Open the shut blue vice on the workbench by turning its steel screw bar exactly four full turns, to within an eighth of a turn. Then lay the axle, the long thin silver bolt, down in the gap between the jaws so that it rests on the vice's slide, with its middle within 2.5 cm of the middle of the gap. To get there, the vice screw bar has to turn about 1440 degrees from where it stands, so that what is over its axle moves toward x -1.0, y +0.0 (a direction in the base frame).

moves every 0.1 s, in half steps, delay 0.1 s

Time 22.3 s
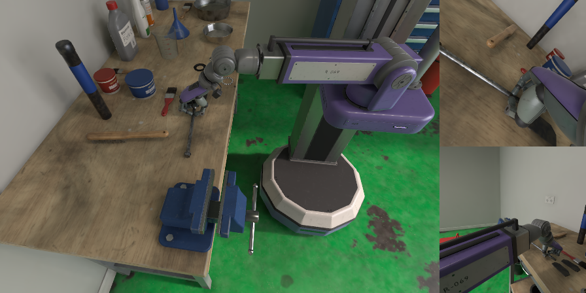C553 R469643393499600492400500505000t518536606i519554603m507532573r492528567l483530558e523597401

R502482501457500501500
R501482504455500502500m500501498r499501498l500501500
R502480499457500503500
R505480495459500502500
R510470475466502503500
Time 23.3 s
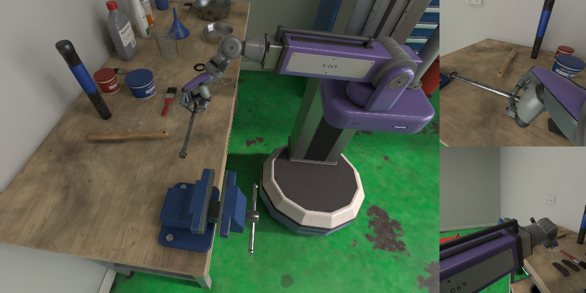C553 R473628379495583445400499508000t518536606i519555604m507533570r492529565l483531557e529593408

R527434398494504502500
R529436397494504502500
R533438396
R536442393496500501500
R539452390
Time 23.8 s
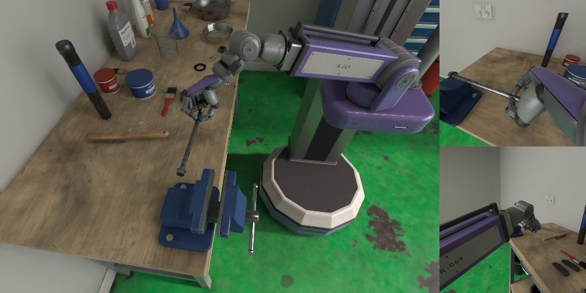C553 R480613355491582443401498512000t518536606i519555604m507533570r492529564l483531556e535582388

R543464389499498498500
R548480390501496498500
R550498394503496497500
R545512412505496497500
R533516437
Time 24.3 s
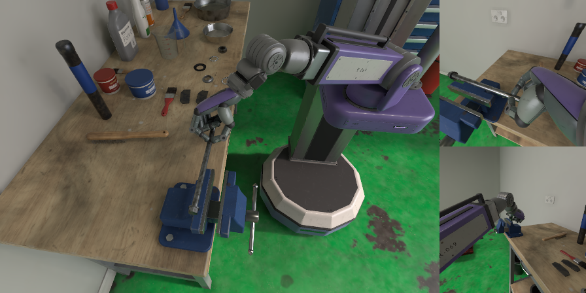C553 R490606329493583444401499511000t518537606i519555604m507533570r492529564l483531556e542576368

R520512466502498499500
hold
R503500497
Rt502519481i505480483
hold
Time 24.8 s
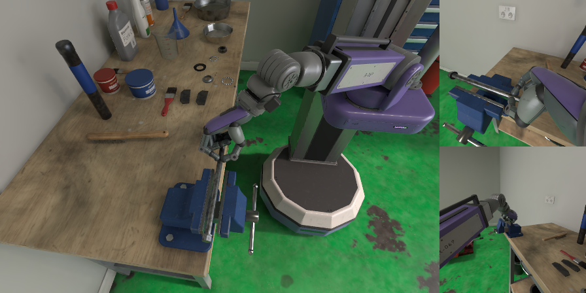C553 R494609320494584446400500510000t518537606i519555604m507533570r492529564l483531556e545577360

hold
hold
R501498502
hold
hold
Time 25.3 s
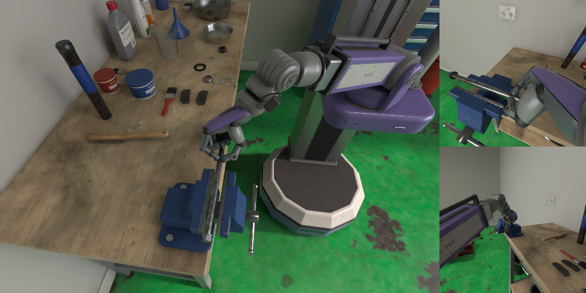C553 R494609320495584446400500509000t518537606i519555604m507533570r492529564l483531556e545577360

R501508502498500499500
R503520503496500499500
R503538503
R503552503496502501500
R501558502
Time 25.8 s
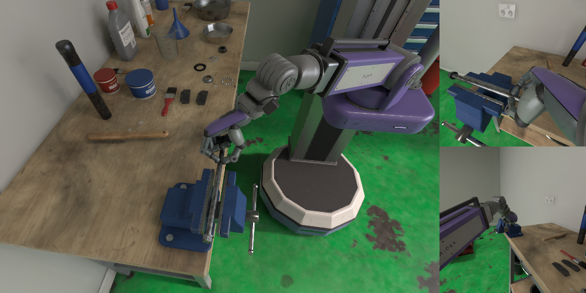C553 R495613320495583445400500509000t518537606i519555604m507533570r492529564l483531556e546581361

R500556500
R501544496500500500500
R500534494
R500526492
R499522490
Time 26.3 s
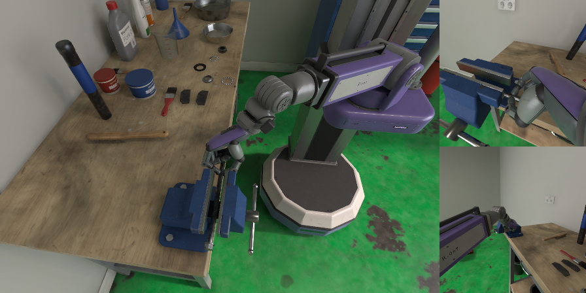C553 R495625320495583445401500510000t518537606i519555604m507533570r492529564l483531556e546591361

R499516490
R500510492
Rt501519480
R502500499
hold
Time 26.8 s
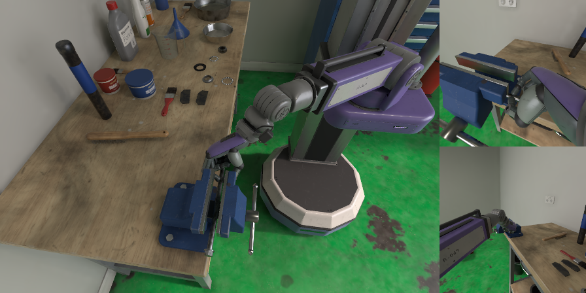C553 R494629318495583445401500510000t518537606i519555604m507533570r492529564l483531556e546594359

hold
hold
Rt497507495i501493498
Rt493488509i498514506
Rt493487510
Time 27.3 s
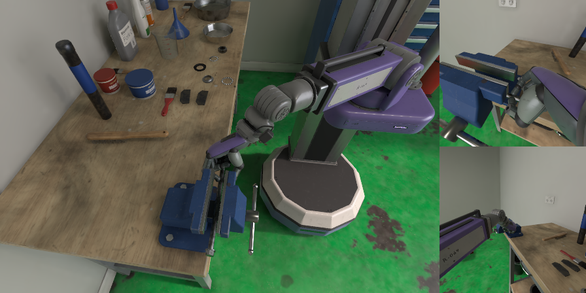C553 R494629318495583444401500510000t517537606i519556605m507533570r492529564l483531556e546594359

Rt494485510i497514505
R500500500t493483508i498515504
Rt490481506i501511504
Rt489479503i503503503
Rt491483500i504497503
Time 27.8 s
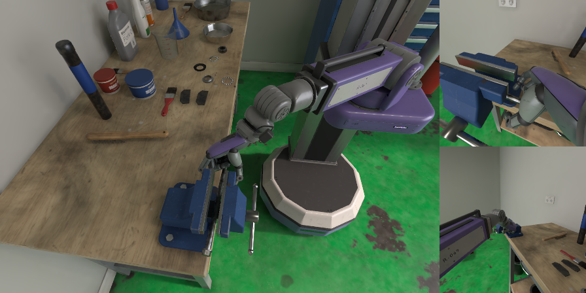C553 R494629318495583444401500510030t504510621i517578614m507533570r492529564l483531556e546594359

Rt494488499
Rt497493499i502498503
Rt498496499i500501502
Ri500502502
Ri500504502
R501496502i500504502
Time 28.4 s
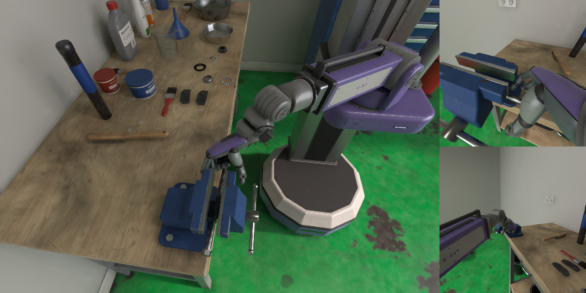C553 R494629318495583444401500510045t495494620i520575618m507533570r492529564l483531556e546594359

R502490506i500504502
R504476515i500505501
R505458526i500505501
R505442534i500505501
R505430536i500505501
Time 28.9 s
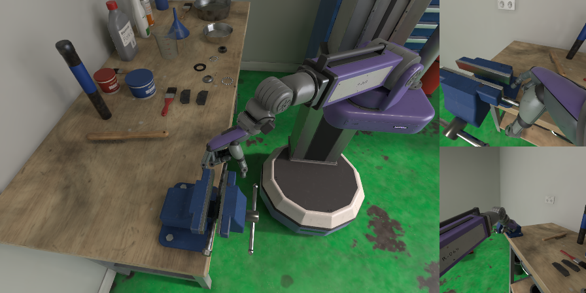C553 R495624321495583444401500510049t495494619i520583620m507533570r492529564l483531556e546591361

R505418536i500505501
R505408536i500505500
R504416532i500506500
R504438522i501506500
R503464512i501505500
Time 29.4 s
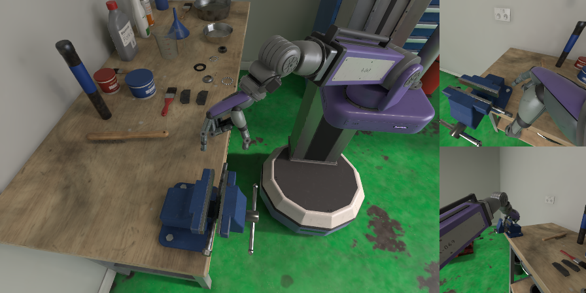C553 R496605329494583444401500510053t495494619i520592621m507533570r492529564l483531556e547576368

R501484504i500506499
Ri500507498
Ri500507498
R500500500
hold
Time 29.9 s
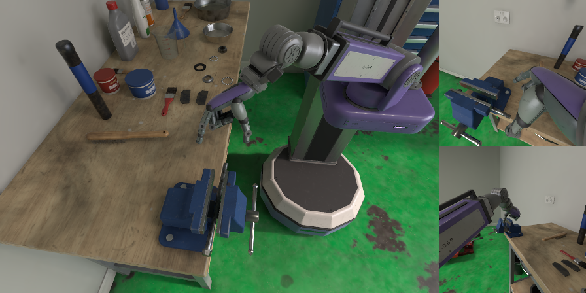C553 R496602330495583444401500510058t495494619i521602619m507533570r492529564l483531556e547572369

Ri500501500
Ri500501500
hold
hold
hold
hold
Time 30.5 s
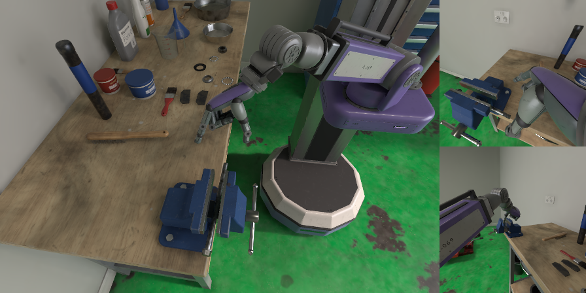C553 R496602330495583444401500510059t495494619i521603619m507533570r492529564l483531556e547572369

hold
hold
hold
hold
hold
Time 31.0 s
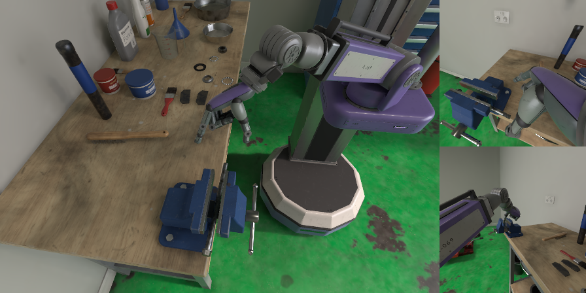C553 R496602330495583444401500510059t495494619i521603619m507533570r492529564l483531556e547572369

done
